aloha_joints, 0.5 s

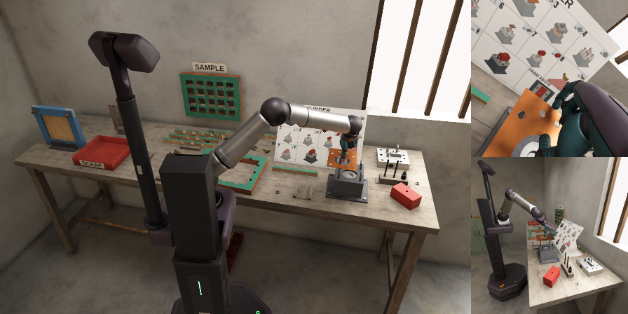R joints 68 52 4 60 33 51 -73, 422 -553 168, -2 -1 -100, 99 -17 -2, 26, tips 17 19 107, 16 75 107, 6 44 66, -10 42 59, -22 41 54. Torso joints 693. Base. Camera -897 -283 1055, 81 13 -57, 12 -99 -5
[1.180, 0.900, 0.077, 1.048, 0.583, 0.889, -1.280, 0.27, 0.017, 0.019, 0.107, 0.016, 0.075, 0.107, 0.006, 0.044, 0.066, -0.010, 0.042, 0.059, -0.022, 0.041, 0.054, 0.693, 0.000, 0.000, 0.000]

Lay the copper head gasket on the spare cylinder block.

[1.181, 1.041, 0.061, 0.819, 0.559, 0.966, -1.245, 0.12, 0.016, 0.023, 0.106, 0.017, 0.072, 0.107, 0.006, 0.044, 0.067, -0.010, 0.042, 0.059, -0.021, 0.041, 0.054, 0.693, 0.000, 0.000, 0.000]
